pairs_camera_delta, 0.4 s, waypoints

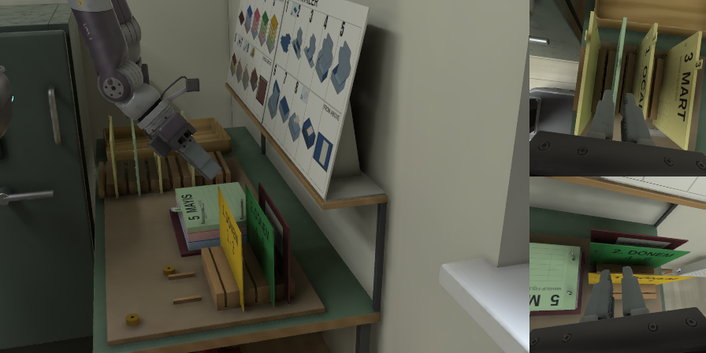R -100 -12 1160, 68 69 25, 35 0 -94, 16. L -324 -160 1544, -6 70 72, 98 -9 17, 15. Base. Camera 1391, -2 -93 -37

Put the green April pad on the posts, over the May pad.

R: position x=+0 y=+0 z=+0 rotation rx=+0.0 ry=+0.0 rz=-0.1 | L: position x=-7 y=+42 z=+42 rotation rx=-2.3 ry=-2.0 rz=-1.0 | base forward=+0 left=+0 turn_left=+0.0
